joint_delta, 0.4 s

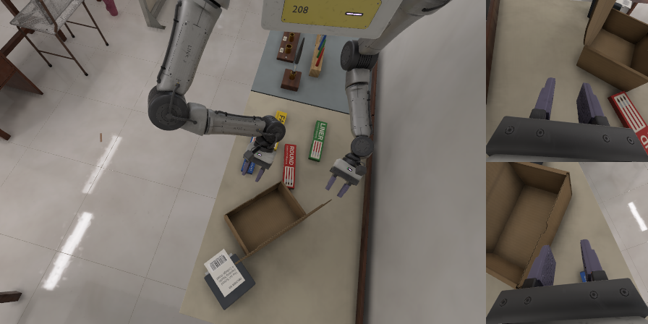R joints 40 27 -112 107 -6 -97 -51, 323 -130 108, 64 -27 -72, -40 -92 -2, 41. L joints -24 -4 5 99 64 -34 102, 355 164 93, 78 -44 -45, -50 -87 0, 36. Torso joints 584. Base. Camera 647 -175 923, -41 1 -91, -7 100 4

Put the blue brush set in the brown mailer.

R458501440507424494508522 B500500500
